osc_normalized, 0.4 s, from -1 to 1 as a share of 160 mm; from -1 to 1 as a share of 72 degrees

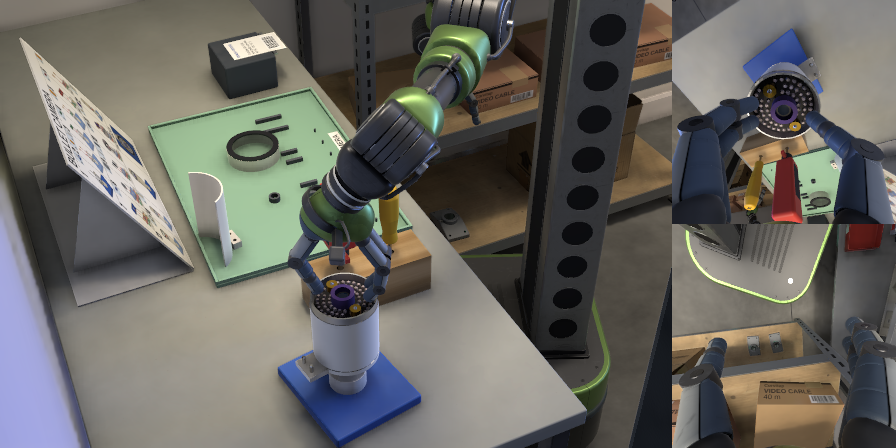R 116 -245 656, 6 15 -99, 91 40 12, 126, tips 0 -75 146, 12 74 147, -12 74 147. L 340 734 1059, -1 0 -100, 100 -8 -1, 51, tips 0 33 144, 12 -35 146, -12 -35 146. Base. Camera 298 1639 1902, 4 -77 -63, -100 -1 -4

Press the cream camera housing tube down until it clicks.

[0.000, 0.000, 0.000, 0.000, 0.000, 0.000, -1.00, 0.000, 0.000, 0.000, 0.000, 0.000, 0.000, 0.000, 0.000, 0.000, -0.004, -0.002, -0.052, 0.000, 0.000, 0.000, -0.17, 0.000, 0.000, 0.000, 0.000, 0.000, 0.000, 0.000, 0.000, 0.000, 0.000, 0.000, 0.000]
